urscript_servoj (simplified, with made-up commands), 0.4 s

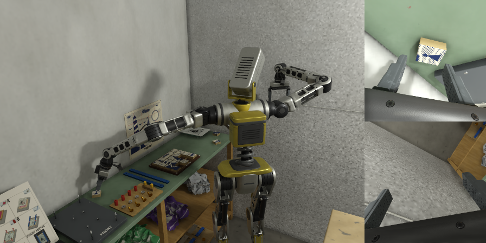R joints -4 112 29 117 -59 101 -144, 313 -344 369, 0 0 -100, 0 100 0, 110. L joints 96 116 -129 51 -85 40 -144, 2 837 58, -3 44 -90, -100 -8 0, 56. Torso joints 463. Base. Camera -1419 471 920, 93 -9 -35, -11 -99 -6
right: servoj([-0.0685, 1.9481, 0.5104, 2.0357, -1.0316, 1.7587, -2.5114])
right: rq_move(0)
left: servoj([1.6730, 2.0196, -2.2592, 0.8816, -1.4895, 0.6968, -2.5166])
left: rq_move(125)
set_torso([0.463])
set_base([0.000, 0.000, 0.0000])

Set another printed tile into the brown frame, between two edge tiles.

right: servoj([-0.0687, 1.9488, 0.5106, 2.0353, -1.0307, 1.7586, -2.5117])
left: servoj([1.7356, 1.9969, -2.3166, 0.7989, -1.4616, 0.6859, -2.5558])
set_base([0.000, 0.000, -0.0001])
